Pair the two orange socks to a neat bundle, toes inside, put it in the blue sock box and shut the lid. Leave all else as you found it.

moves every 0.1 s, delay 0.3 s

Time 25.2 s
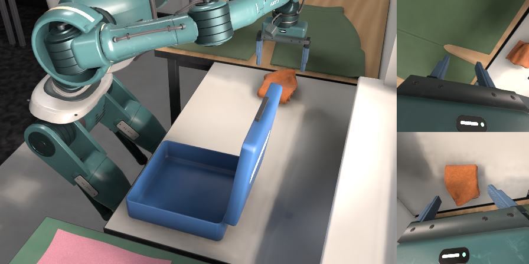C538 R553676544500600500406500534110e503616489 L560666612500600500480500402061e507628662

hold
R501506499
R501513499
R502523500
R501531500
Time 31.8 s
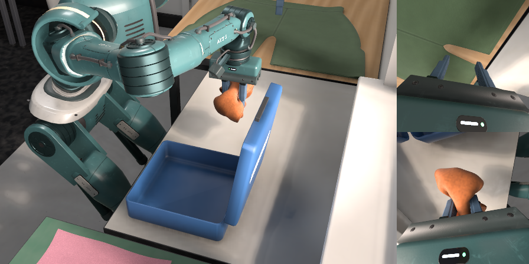C538 R514673488501600500406501534026e467610426 L560666612500600500480500402061e507629662

R477500452
R479500453
R481500455
R484500460
R489499472
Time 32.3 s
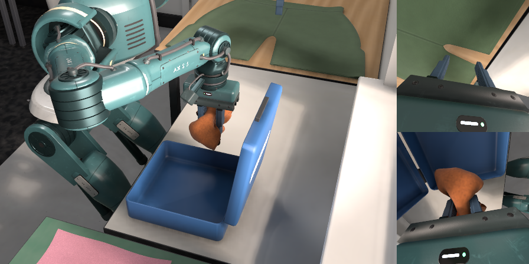C538 R501672462500600500406500534026e440617414 L560666612500600500480500402061e507629662

R494499483
R498500492
hold
hold
hold
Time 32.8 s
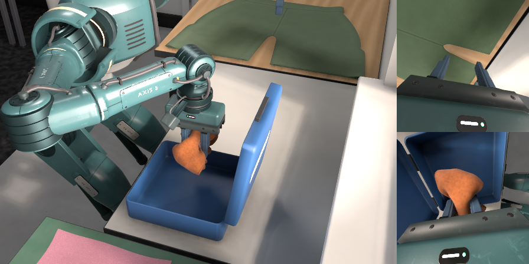C538 R494672446500600500406500534026e428622413 L560666612500600500480500402061e507629662

hold
hold
hold
hold
hold
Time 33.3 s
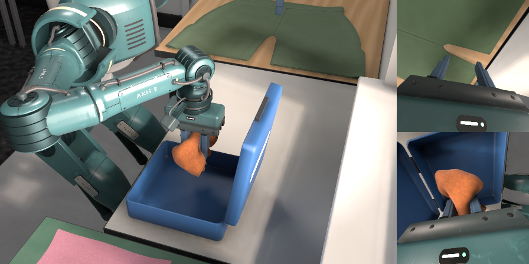C538 R494672446500600500406500534026e428622413 L560666612500600500480500402061e507629662

hold
hold
hold
R500506500
R500515500
R499527498
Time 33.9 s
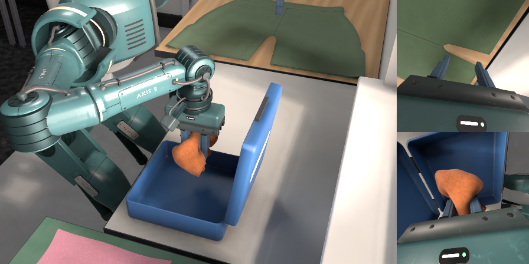C538 R494672446500600500406500534026e428622413 L560666612500600500480500402061e507629662

R498535495e495507499
R497537492e494507499
R497532490e493507499
R497525491501500500500
R498517493501500500540
